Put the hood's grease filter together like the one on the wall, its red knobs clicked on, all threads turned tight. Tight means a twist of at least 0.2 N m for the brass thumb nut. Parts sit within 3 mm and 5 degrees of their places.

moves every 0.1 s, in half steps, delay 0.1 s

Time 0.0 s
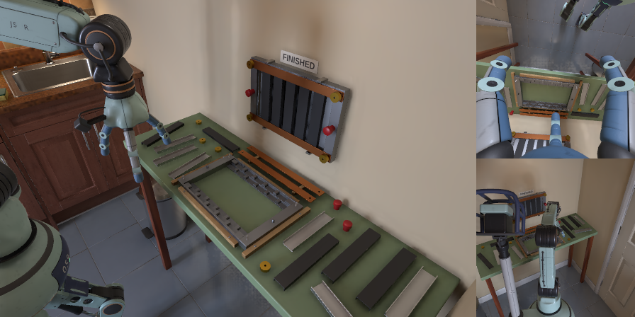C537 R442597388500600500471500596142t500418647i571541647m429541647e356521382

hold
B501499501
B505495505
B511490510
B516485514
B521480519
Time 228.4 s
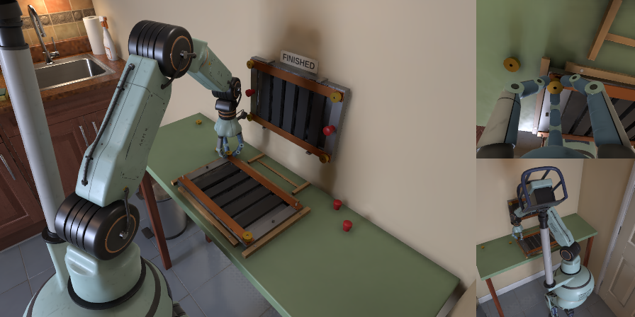C537 R490656473500600501538501408022t500481647i516509647m482509647e461545407

R500500500500388500500
R500500500500382500500i502501500
R500500500500382500500i501501500
R500500500501384498500i501501500m500501500
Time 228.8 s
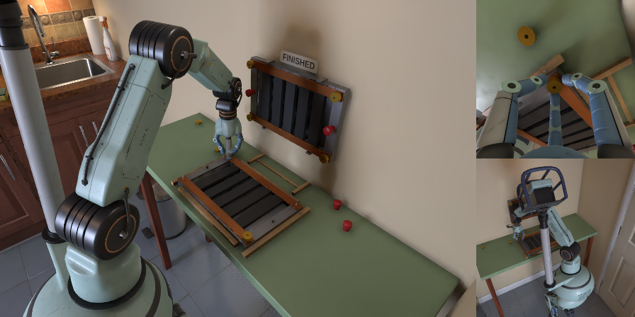C537 R490656473500600500593501462029t500477647i519510647m480510647e461545408

R500500500501382498500
R500500500500384500500i500501500
R500500500500384500500
R500500500500382500500
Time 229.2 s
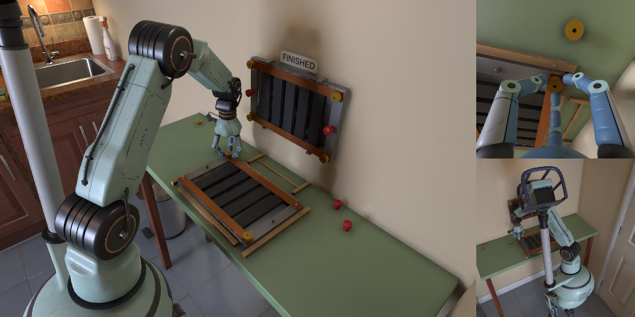C537 R490657473500600500583500556030t500477647i520511647m480511647e461545407

R500500500500382500500
R500500500500384500500
R500500500500382500500
R500500500501384498500
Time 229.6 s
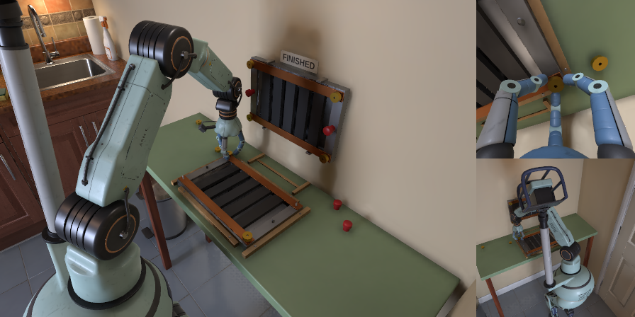C537 R490656473499600500509500600030t500477647i520511647m480511647e461545408

R500500500503382499500
R500500500500384500500
R500500500500384500500
R500500500501382498500
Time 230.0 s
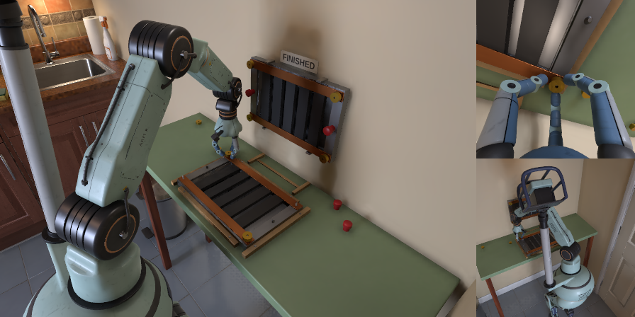C537 R490656473499600501437499578030t500477647i520511647m480511647e461545407

R500500500501384498500
R500500500500386500500
R500500500500386500500
R500500500501382498500
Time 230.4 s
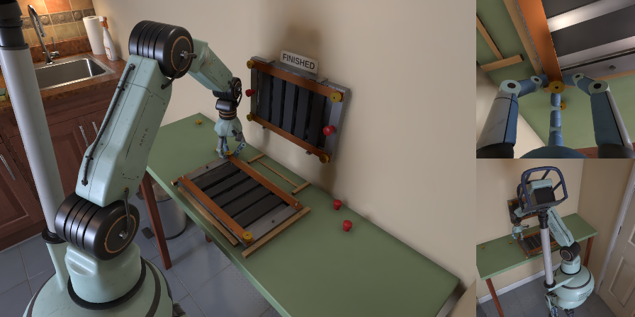C537 R490656473499600500400499501030t500477647i520511647m480511647e461545408

R500500500501382498500
R500500500500394500500
R500500500500438500500
hold
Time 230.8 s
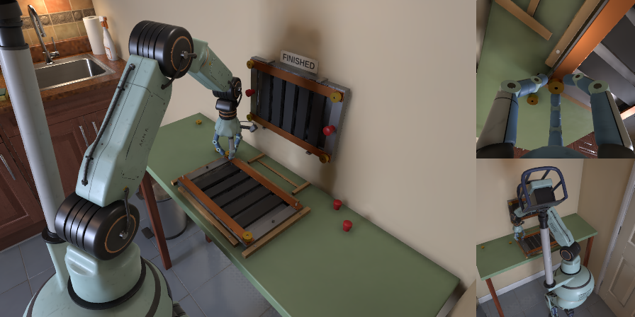C537 R490656473499600500438500421030t500477647i520511647m480511647e461545408

hold
R500500500500500500500t500502500i499499500m502499500
Rt500506500i495497500m505497500
R500500500500502500500
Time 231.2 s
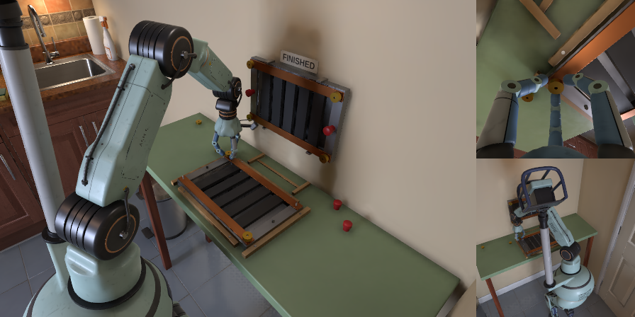C537 R490656473500600500441500419027t500479647i519511647m481511647e461545408

Rt500506500i495497500m501500499
R501500498500510500500t500506500i499500500
R503502499500550500500t500505498i493496497m509495496
R500502500500594500500t500508495i488494493m515491493
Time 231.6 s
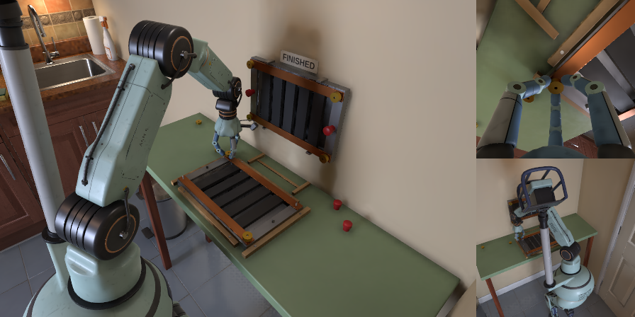C537 R490656473500600500434500425024t500483648i517510648m481512647e461545407

R500500500500616500500t500510494i485491492m518489492
R500500500499616502500t500511494i483491491m517489491
R500500500499618502500t500512494i482491490m518488491
R502500501500620500500i481492490
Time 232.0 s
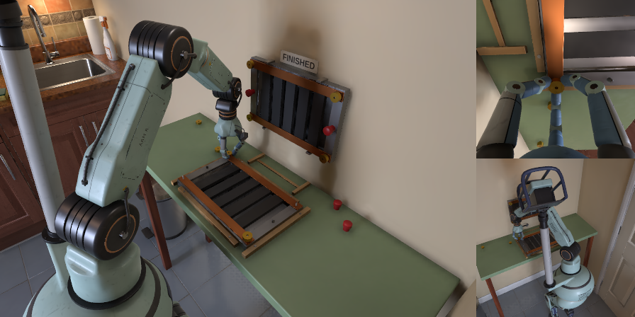C537 R490657473499600500401499511020t500484646i517508647m484510647e461545408

R502498501500618500500m517489491
R502498501499618502500i481493490m516489491
R502500501499618502500
R502498501500616500500
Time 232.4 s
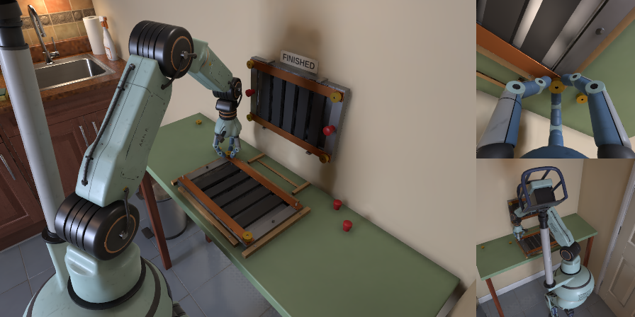C537 R490657473499600500437499578020t500484646i518508647m485510647e461545407

R502498501500618500500
R501498503500618500500
R501498503499620502500i479494490m515489491
R503498502499620502500
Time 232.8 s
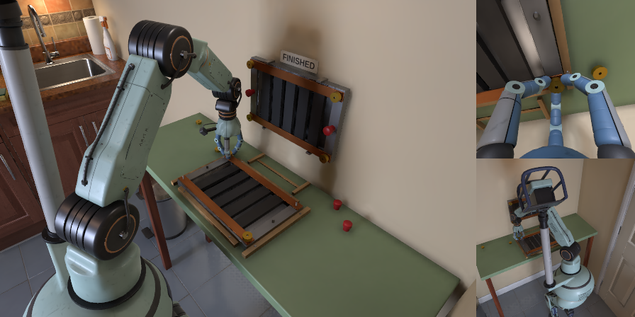C537 R490657473499600500531500595020t500483646i517508647m484509647e461545407

R503498502500620500500
R502498501500618500500
R502498501500618500500
R502498501500620500500
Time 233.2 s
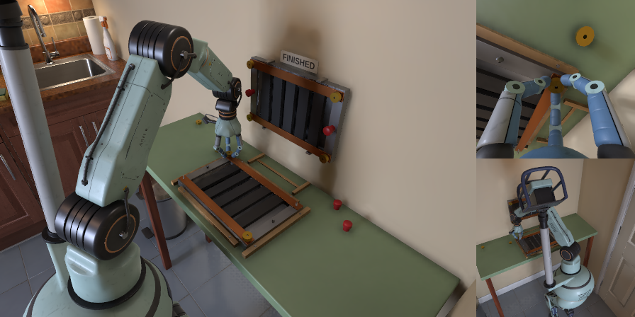C537 R490657473499600500589500545020t500483646i517508647m484509647e461545407

R502498501500618500500
R503498499499618502500
R501498498499618502500
R501498498500620500500
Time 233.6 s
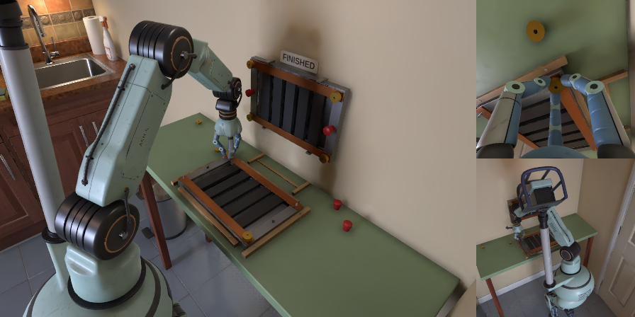C537 R490657473499600500586501449020t500483646i517508647m484509647e461545408

R501498498500620500500
R501498498500612500500
R501498498500566500500
R501498498500524500500
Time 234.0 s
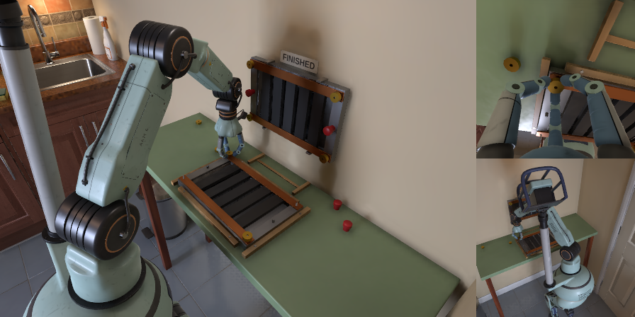C537 R490657474500600500533500406020t500483646i516509647m483509647e461545408

R501500498501494503500i482490490m518490490
hold
hold
Rt500513494i483492491
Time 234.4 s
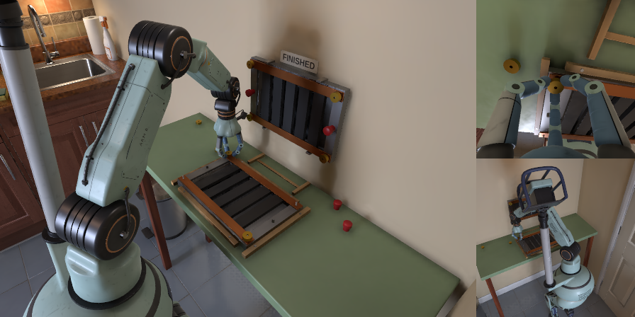C537 R490657473501600500533499406020t500483646i516508647m483508647e460545408

hold
Rt500509496i489494494m512494494
R504498498502498501500t500502499i497498499m503499499
R504498498501482503500t500498500i501501500m499501500
R504500498501438503500t500497500i503502500m497502500
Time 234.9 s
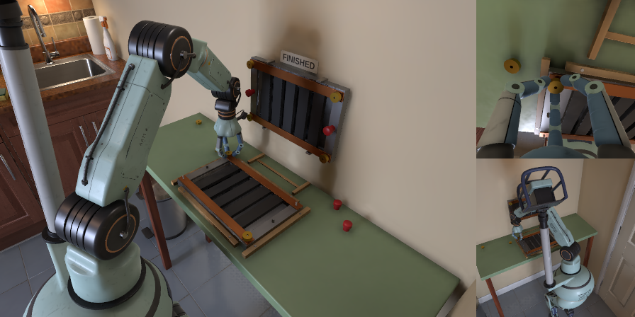C537 R490657473500600500535500406022t500481647i516508647m482509647e461545408

R503500499502400501500t500497500i504502500
R501500498503386499500
R499500497501384498500t500499499i502501500
R498500499501382498500
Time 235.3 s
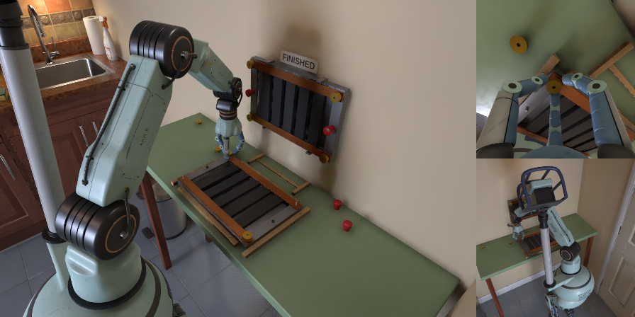C537 R491657473499600501589501454030t500477647i520510647m479510647e461545407

R500500500500384500500
R500500500500384500500
R500500500501382498500
R500500500501384498500
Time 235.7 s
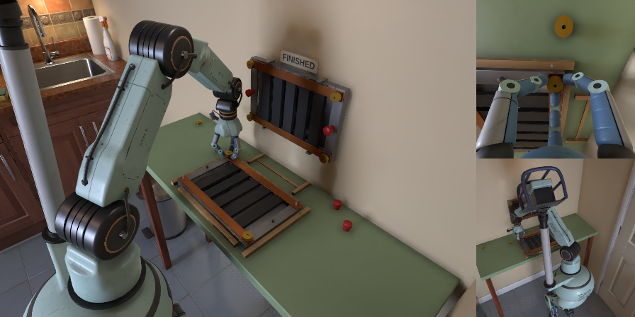C537 R491657473499600501592500540030t500477646i520510647m479510647e461545407

R500500500500384500500i500501500
R500500500500382500500m501501500
R500500500501384498500
R500500500501384498500t500500501
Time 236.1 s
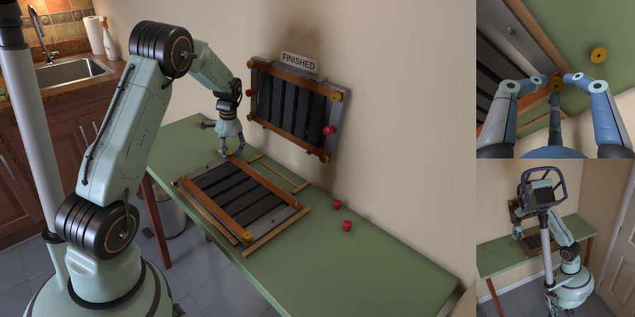C537 R490657473499600501538500592030t500477646i520511647m479511647e461545407

R500500500501382498500
R500500500500382500500
R500500500500384500500
R500500500501384498500
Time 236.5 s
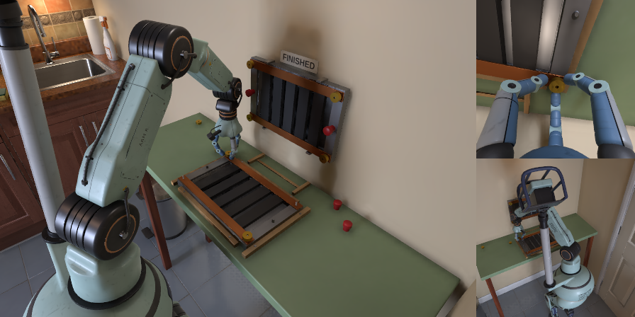C537 R490657473499600501453499588030t500477647i520512647m480511647e461545407

R500500500501382498500
R500500500501382498500
R500500500501384498500
R500500500501382498500
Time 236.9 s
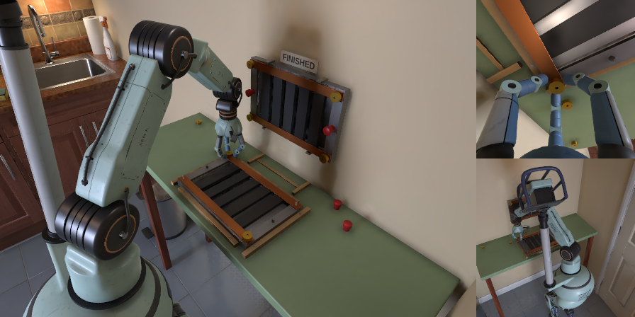C537 R490657473499600501402499520030t500477647i520512647m480512647e461545407

R500500500500382500500
R500500500500382500500
R500500500501398498500
R500500500501444498500
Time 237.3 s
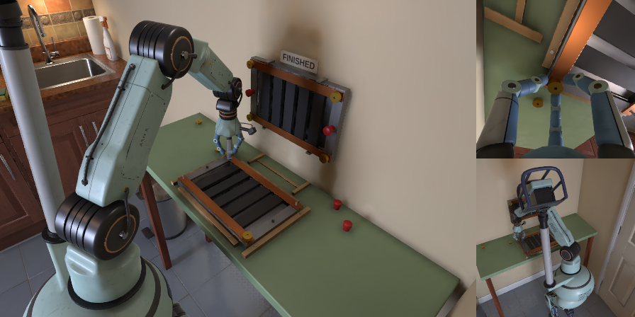C537 R490657473499600500423500436030t500477647i520512647m480512647e461545407

R500500500500480500500
hold
hold
Rt500506500i495497500m505497500
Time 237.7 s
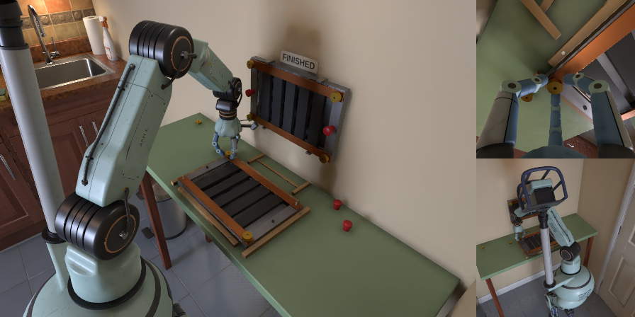C537 R491657473499600500442500419030t500477647i520512647m480512647e461545407

R500500500500502500500
Rt500506500i495497500m501499500
R500500500500510500500t500501500i495497500
R500500500500552500500t500500499i495497500
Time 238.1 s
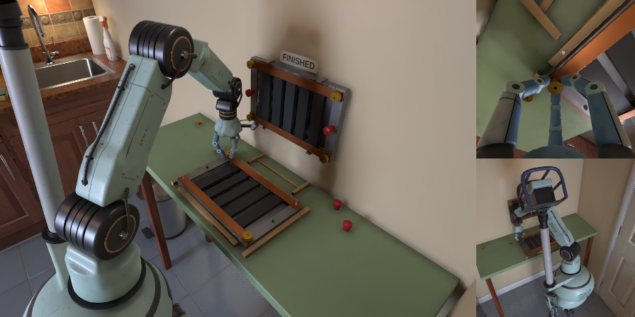C537 R490657473499600501440500420024t500481648i516509647m481511648e461545407

R500500500500594500500t500506498i495498498m507496497
R500500500499614502500t500510496i490495494m513493494
R500500500499618502500t500514494i484493490m518489491
R499500502499620502500t500514493i482492489m519488489
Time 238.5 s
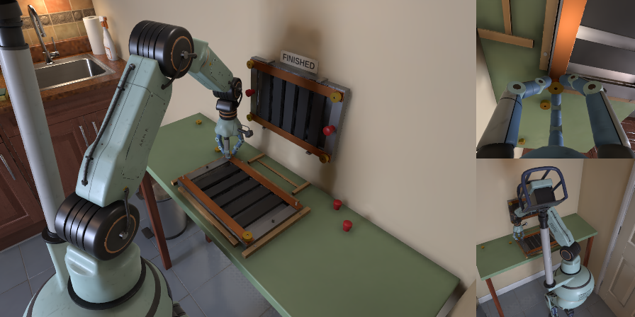C537 R491657473499600501403499477020t500484647i516506647m482512647e461545407

R499500502500618500500m518487490
R501500503500618500500t500512494i481494490
R501498503499618502500
R502498504499620502500i481496490m516486490
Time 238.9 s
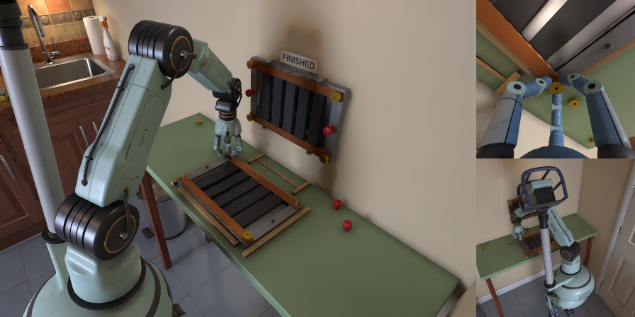C537 R490657473499600501420499560019t500485646i516505647m484512647e461545407

R503500502499620502500
R502498501500620500500
R502498501500618500500
R502498501499620502500
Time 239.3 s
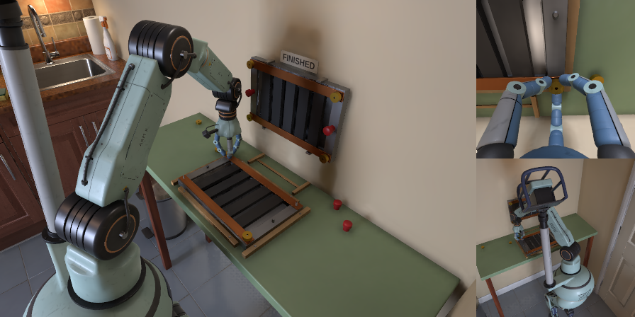C537 R490657473500600501497499600019t500485646i516506646m484512647e461545407

R504498501499620502500
R504498501499620502500
R503498499500620500500i480496491m515486491
R504498498500620500500
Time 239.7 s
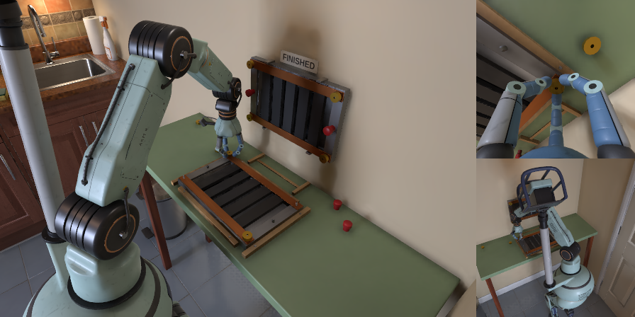C537 R490657473499600501577500564019t500484646i516506647m484512647e461545408

R504498498499618502500
R505498496499618502500i479496490
R502498497499618502500
R501498496499620502500
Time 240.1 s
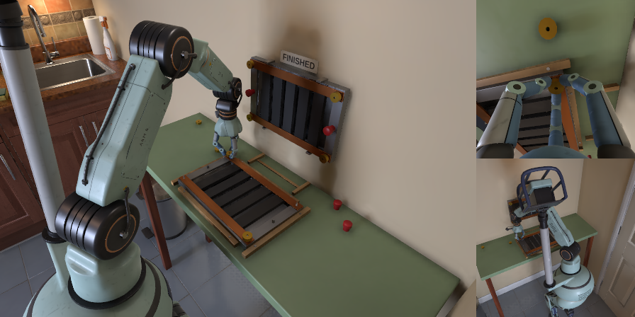C537 R490657474499600501598501480019t500484646i516506647m484511647e461545408

R501498496497618501500
R501498496497620501500
R501498496500612500500
R499498494500570500500t501513494i480497491m517487490
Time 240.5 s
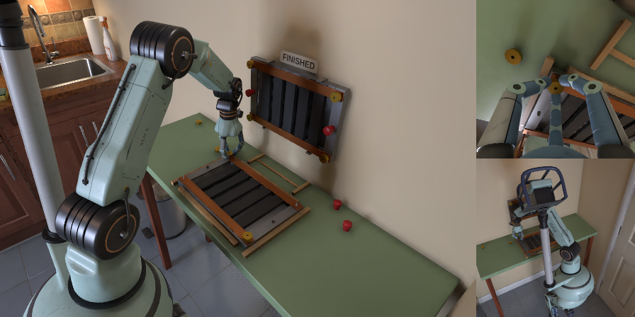C537 R491657474499600501538501407019t500484646i515506647m483510647e461545408

Ri483493490m518489490
R501500498502492504500
hold
hold
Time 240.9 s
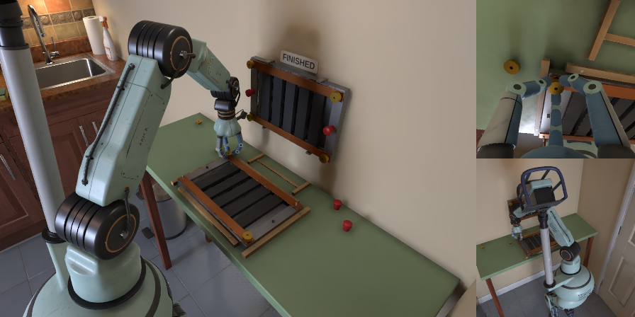C537 R490657474502600500535500406019t500484646i515506646m482511647e460545408

hold
hold
R502498497500498500500t500508496i490496495m511493495
R502498494499488502500t500501499i498499499m502499499
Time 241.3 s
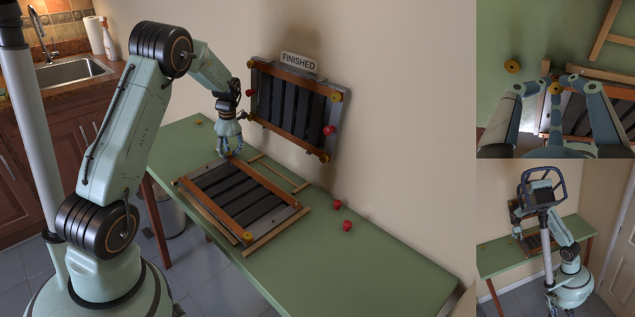C537 R490657474500600501535500406019t500484647i515506646m482510647e461545408

R502500494499448502500t500499500i502501500m499501500
R501500496500406500500t500497500i503502500m497503500
R499500497500386500500t500494500i506505500m494505500
R499500497500384500500t500494499i506506500m495503499
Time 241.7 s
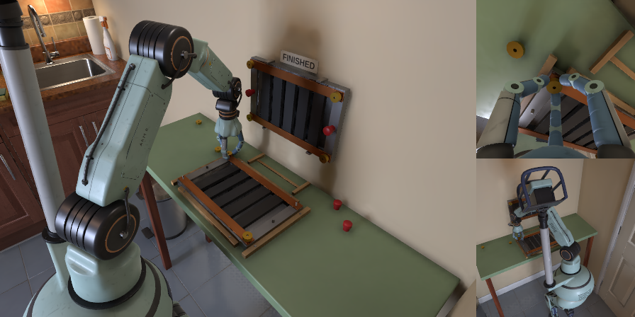C537 R490657473500600500581500441028t500478647i518507646m480512647e461545408

R501500498500382500500t500495498i504505500m498500499
R500500500500384500500t500498499
R500500500500384500500m501499500
R500500500500382500500t500501501
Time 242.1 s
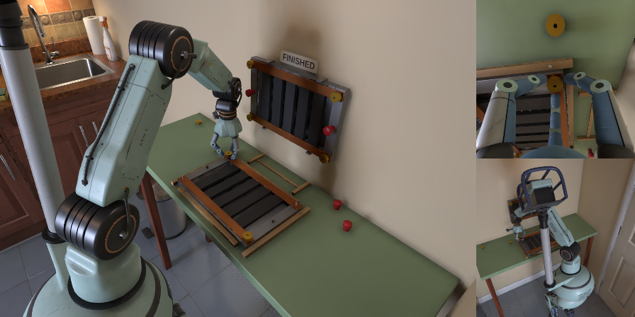C537 R490657473500600500599500514036t500474646i522512646m477513646e461545408

R500500500500382500500
R500500500502382501500m501500500
R500500500502382501500
R502500501500384500500
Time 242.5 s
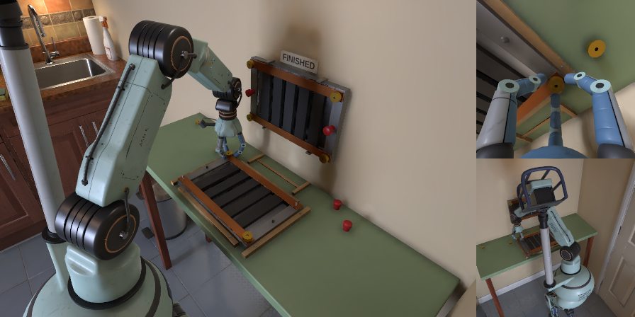C537 R490657473499600500542500591035t500475647i522512646m478513646e461545407

R502500501501384498500
R500500500501384498500
R498500499500380500500
R500500500500382500500
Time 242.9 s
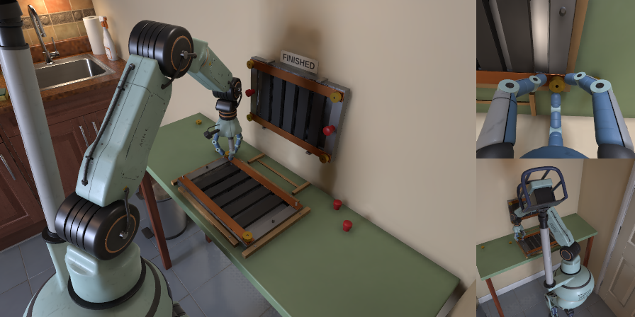C537 R490657473500600500456500590034t500475647i522512646m478513646e461545407

R500500500500386500500
R500500500500384500500
R500500500500382500500
R500500500501382498500
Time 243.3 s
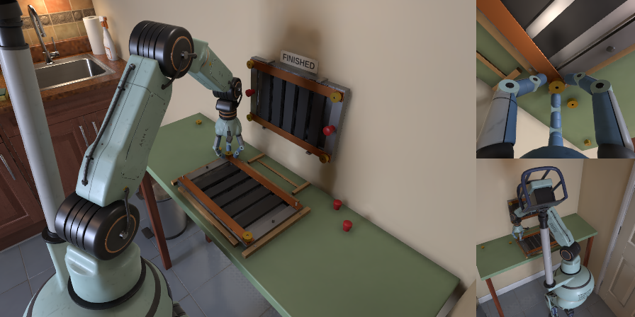C537 R490657473499600500406499534034t500475647i522512646m478513646e461545408

R500500500501384498500
R500500500500384500500
R500500500500382500500
R500500500500392500500
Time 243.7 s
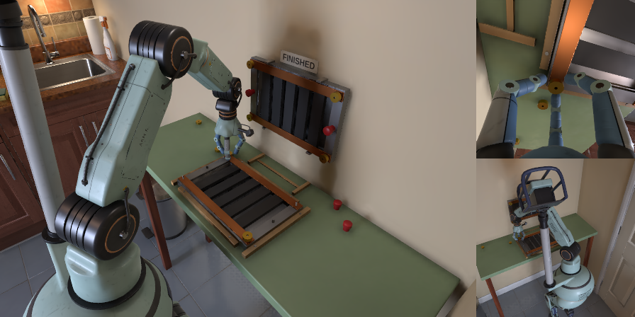C537 R490657473500600500413500450034t500475647i522512646m478513646e461545408

R500500500500430500500
hold
hold
R500500500500500500500
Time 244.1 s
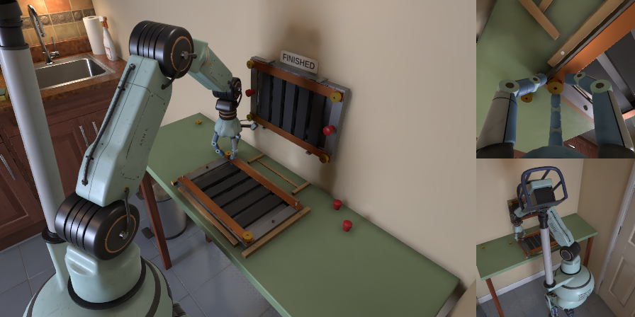C537 R490657473500600500441500419034t500475647i522512646m478513646e461545408

hold
hold
R497500501
hold
R497500501
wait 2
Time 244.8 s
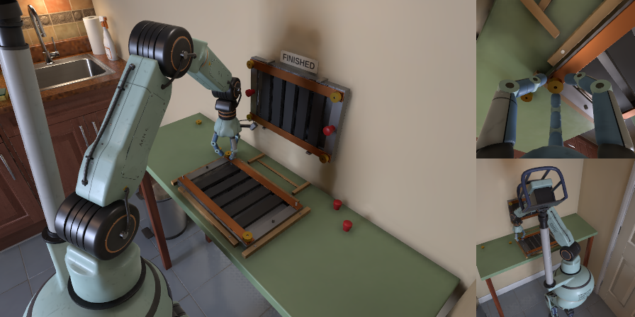C537 R490657473500600500441500419034t500475647i522512646m478513646e461545408

hold
Rt500505500i496498500m504498500
R500500500500502500500
Rt500506500i496498500m504497500
R500500500500510500500t500505500i496498500m504497500
R500500500500550500500t500501500i496498500m504497500
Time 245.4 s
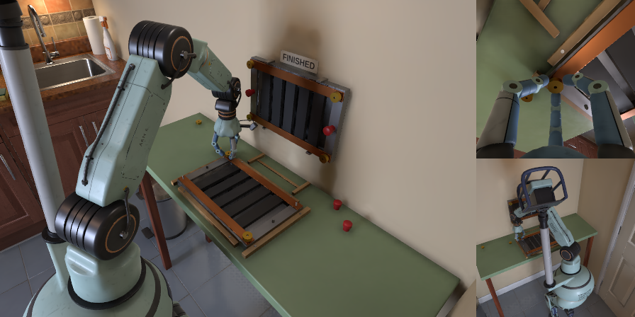C537 R490657473500600500440500420026t500479647i519511646m482511646e461545408

R500500500500594500500i496498500m502499500
R500500500500612500500t500504498i497499498m503498498
R500500500500618500500t500510496i491496495m509494495
R500500500500618500500t500514494i485493492m515490492
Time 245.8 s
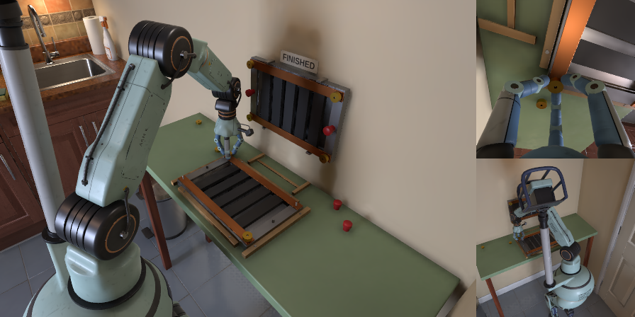C537 R490657473500600500403500476023t500481647i517508647m484510647e461545408

R500500500500620500500t500514494i483492491m516490491
R500500500500618500500
R499498502500620500500i484493492m516489491
R499498502499618502500
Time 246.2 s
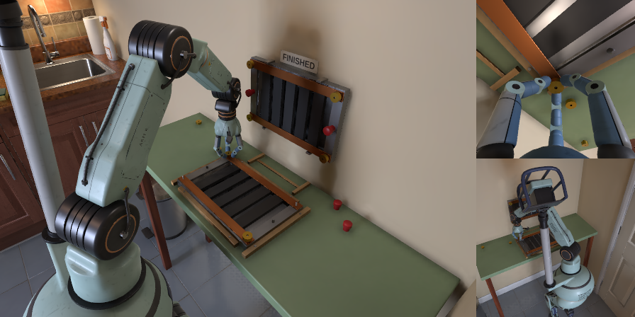C537 R490657473500600500415500552020t500483646i517507646m485511646e460545408

R502498501499618502500
R502498501500618500500
R500498500500618500500i483494492m515489491
R502498501500620500500
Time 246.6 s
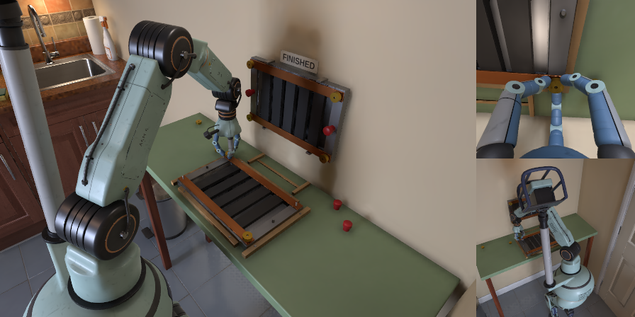C537 R490657473500600500498500600020t500483646i517507646m485511646e460545408

R502498501500618500500
R502498501500618500500
R500498500500620500500i482495492
R500498500500620500500
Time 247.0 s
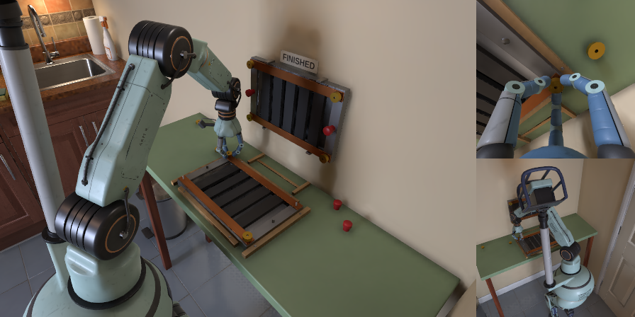C537 R490657473500600500577500564020t500483646i517507646m485510646e460545408

R500498500500618500500
R501498498500618500500
R501498498500620500500
R501498498500620500500
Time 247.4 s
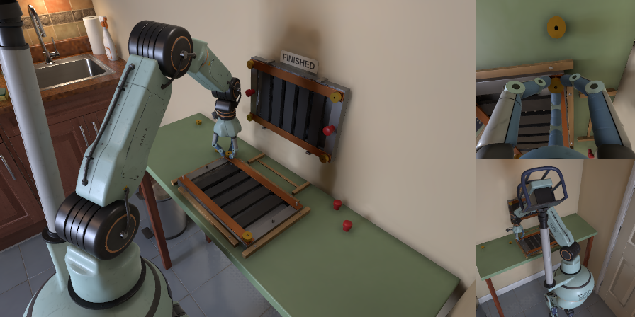C537 R490657473500600500600500492020t500483646i516508646m485510646e460545408

R501498498500618500500
R501498498500618500500
R501498498499610502500
R499498497499568502500
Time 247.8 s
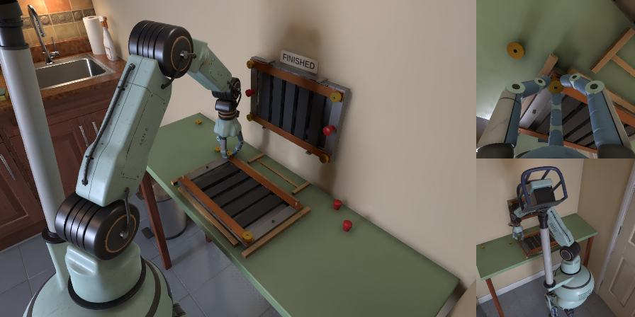C537 R490657473500600500548500412020t500483647i516508646m485510646e461545408

R498498499500526500500i483496491m515489491
R501500498501496503500i484492491m515489491
hold
hold
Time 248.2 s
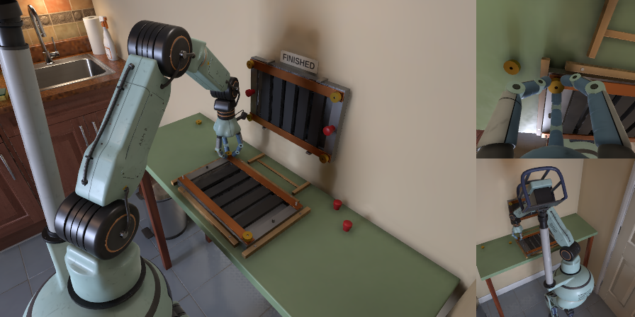C537 R490657473501600499532499405020t500483646i516508646m484510646e460545408

hold
hold
R501500498501498503500t500510495i489495494m512492493
R499500497502488504500t500503498i496498498m504497498
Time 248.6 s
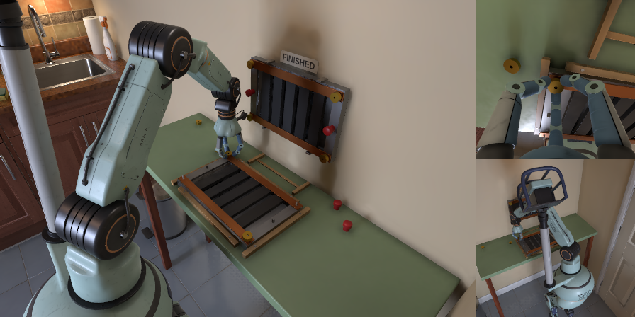C537 R490657473500600500533500406020t500483646i516508646m484510646e460545408

R499500497502450501500t500499500i501501500m499501500
R499500497500408500500t500497500i503502500m497502500
R498500499500386500500t500497500i503502500m497503500
R500500500502382501500
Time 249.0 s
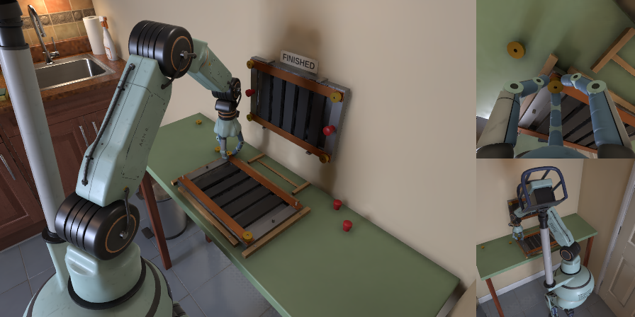C537 R490657473499600500573501432025t500479647i518509646m482511646e461545408

R502500501502382501500t500498500m499501500
R502500501501382498500
R500500500501384498500i500501500m500499500
R498500499500380500500
